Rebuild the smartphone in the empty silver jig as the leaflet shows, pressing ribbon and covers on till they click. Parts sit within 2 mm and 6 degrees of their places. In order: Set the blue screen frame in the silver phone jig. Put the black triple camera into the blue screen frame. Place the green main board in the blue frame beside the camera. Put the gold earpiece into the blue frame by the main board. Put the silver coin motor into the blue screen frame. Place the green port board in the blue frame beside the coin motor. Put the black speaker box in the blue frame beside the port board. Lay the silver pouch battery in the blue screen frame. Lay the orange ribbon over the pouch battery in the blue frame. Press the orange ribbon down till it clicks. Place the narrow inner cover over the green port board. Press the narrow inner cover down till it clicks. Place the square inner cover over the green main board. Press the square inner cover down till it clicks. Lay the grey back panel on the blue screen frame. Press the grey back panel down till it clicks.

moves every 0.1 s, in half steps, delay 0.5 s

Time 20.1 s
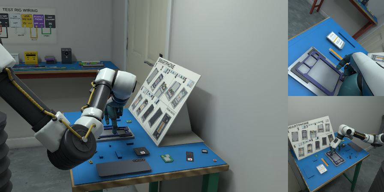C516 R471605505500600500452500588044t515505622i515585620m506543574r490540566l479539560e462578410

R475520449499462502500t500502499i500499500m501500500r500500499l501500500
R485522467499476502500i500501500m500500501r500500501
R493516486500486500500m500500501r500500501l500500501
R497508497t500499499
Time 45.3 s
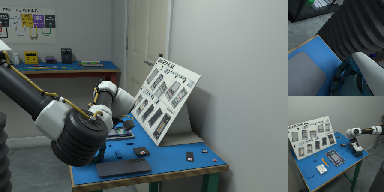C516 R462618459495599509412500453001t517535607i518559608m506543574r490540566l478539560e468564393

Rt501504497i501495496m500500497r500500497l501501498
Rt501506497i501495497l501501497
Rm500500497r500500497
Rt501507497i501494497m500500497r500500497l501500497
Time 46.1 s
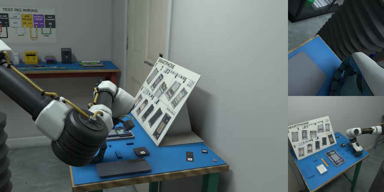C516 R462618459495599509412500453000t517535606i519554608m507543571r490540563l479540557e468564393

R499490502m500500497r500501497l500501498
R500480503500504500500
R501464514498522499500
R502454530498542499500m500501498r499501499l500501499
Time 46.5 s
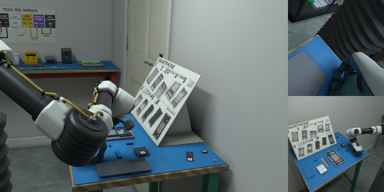C516 R462618459495599509412500453000t517535606i519553608m507543567r490540560l479540554e468564393

R506462546498560499500
R507476558497574500500
R508486560499578502500i501493496m500501500r500502499
R509492556500578500500
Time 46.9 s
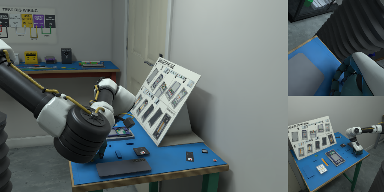C516 R462614460496599509409500459000t517535606i519553608m507543564r490541557l479541552e471558392

R508496553500580500500
R507496552500580500500
R506496549500578500500
R508498548500576500500
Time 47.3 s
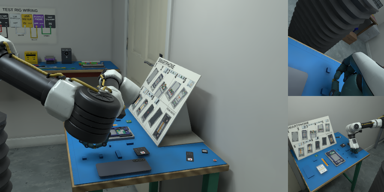C516 R464608471501600508400500508000t517535607i519553608m507545563r490542556l478541551e476548392

R508500548500578503500
R509498546502576501500
R510498544502574501500
R513498544502574501500
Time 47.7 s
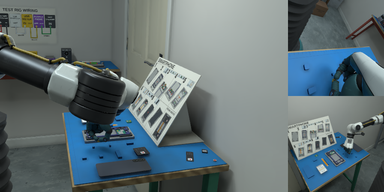C516 R466608481505600505421501562000t517535607i519553608m507545563r490543556l478541551e478537390

R514498543500574500500
R517498542500576500500
R520498542500578500500
R524498543500580500500
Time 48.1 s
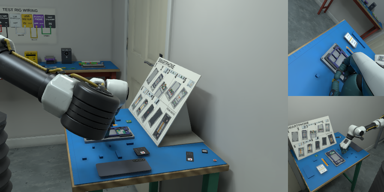C516 R469608490504600501467500594000t517535607i519553608m507545563r490543556l478541551e471555388

R527498543500580500500
R530498542500580500500
R536500542500580500500
R540500543500578500500
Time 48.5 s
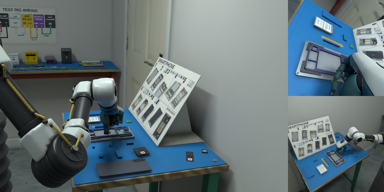C516 R473608499503600500521499598000t517535607i519553608m507545563r490543556l478541551e449587402

R540500540500568500500
R535502536498554499500
R522506523498536499500
R508506512500518497500
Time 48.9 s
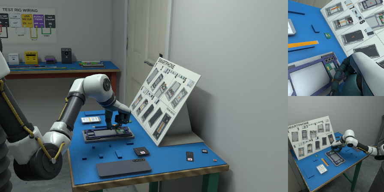C516 R480608508501600500572500569000t517535607i519553608m507545563r490543556l478541551e430598429

R500504503501506498500
R498500499500502500500
hold
hold
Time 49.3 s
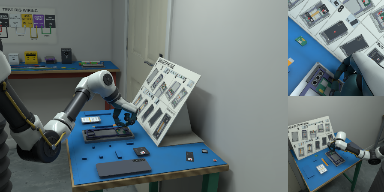C516 R488609516500600500594501535000t517535607i519553608m507545563r490543556l478541551e427595445

hold
R497498500507500501500
R496502502513500503500
R497504500513500503500
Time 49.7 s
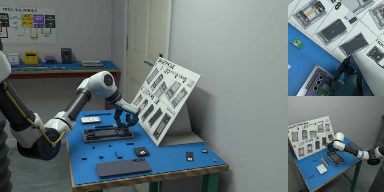C516 R488610516500600500595500532000t517535607i519553608m507545563r490543556l478541551e426595446

R497506497510500503500
R497508497507498504500
R498506499
R496504499501500498500
R494502498
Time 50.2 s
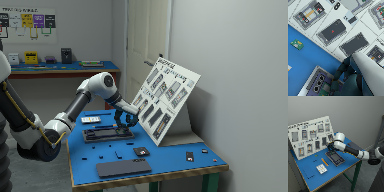C516 R488611517499600505595500532000t517535607i519553608m507545563r490543556l478541551e427596443

R495500496
R499500494
R499500494497500500500
R498498496
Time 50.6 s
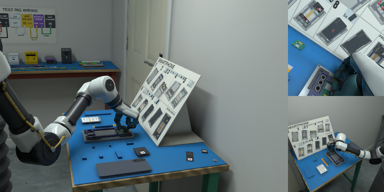C516 R488613517497599510594500533000t517535607i519553608m507545563r490543556l478541551e427596441

R497498497
R496498499498500499500
hold
hold
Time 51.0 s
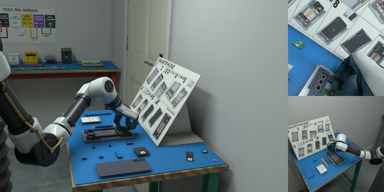C516 R488614516498600510594499533000t518535607i519553609m507545563r490543556l478541551e427597440

Rt500505497i501495497
Rt500502499i500498499
Rt500499500i500501500
Rt500496500i500503500
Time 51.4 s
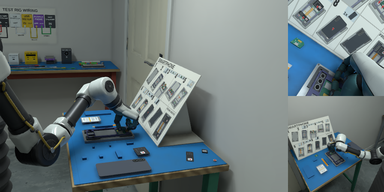C516 R488614516498600508595499533000t518535607i519554609m507545563r490543556l478541551e427597441

Rt500494500i499505500
Rt500496500i499510500m500499505r500498504l500499502
Rt499500500i499510500m500500506r500499503l501498505
Rt500501500m500500506r500498507l500499504
Rt500501500i500500499m500500505r500500504
R498494499i500497500m500499505r500500504l500500502
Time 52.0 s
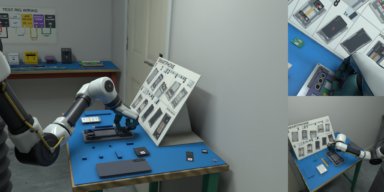C516 R488614516498600508594499533003t518533606i519555608m507545563r490543556l478541551e426597440

R498492499r500500502
R496490499r500500502
R494486498l500500502
R494484498r500499501
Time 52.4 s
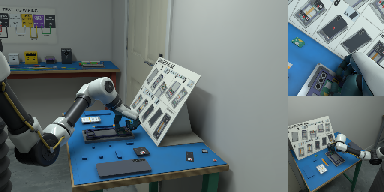C516 R488614516498600508594499533009t518531606i518565608m507545570r490541562l478540556e426597440

R493484496r500499501l501500501
R493488496r500499501l501500501
R494492498
hold
